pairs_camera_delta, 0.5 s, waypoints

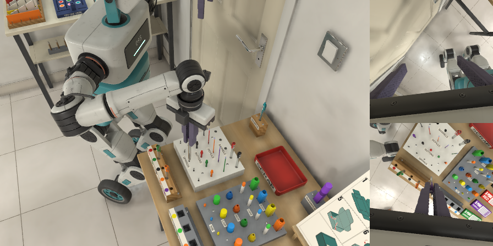R 15 51 927, 1 62 78, 79 48 -39, 9. L 87 -487 1286, 0 62 78, -32 74 -59, 128. Base. Camera 988, 0 -62 -78

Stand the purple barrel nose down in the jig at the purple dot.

R: position x=-61 y=+71 z=+4 rotation rx=+0.2 ry=+13.0 rz=+17.2 grip=-9 | L: position x=+0 y=+0 z=+0 rotation rx=+0.0 ry=+0.1 rz=+0.0 | base forward=+0 left=+0 turn_left=+0.0
